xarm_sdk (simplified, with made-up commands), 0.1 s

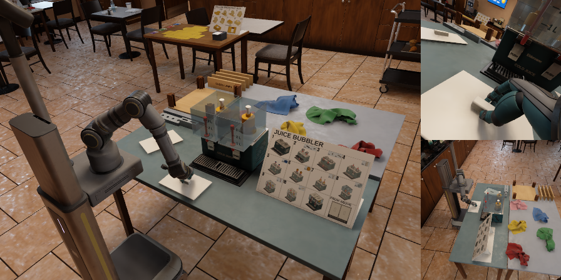R 291 -239 28, 0 34 -94, 100 1 0, 14, tips 13 25 105, 18 51 106, 3 52 105. Base. Camera -495 -1079 1005, 64 54 -55, 61 -79 -7
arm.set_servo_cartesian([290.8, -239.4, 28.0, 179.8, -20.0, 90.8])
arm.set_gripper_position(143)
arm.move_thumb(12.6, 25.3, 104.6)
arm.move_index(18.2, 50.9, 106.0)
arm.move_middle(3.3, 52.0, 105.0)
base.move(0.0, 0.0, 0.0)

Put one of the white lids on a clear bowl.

arm.set_servo_cartesian([291.4, -239.3, 32.4, 179.8, -20.0, 90.8])
arm.set_gripper_position(6)
arm.move_thumb(13.5, 38.0, 100.8)
arm.move_index(17.6, 42.6, 103.4)
arm.move_middle(3.4, 48.8, 103.5)
base.move(-0.2, 0.0, 0.0)
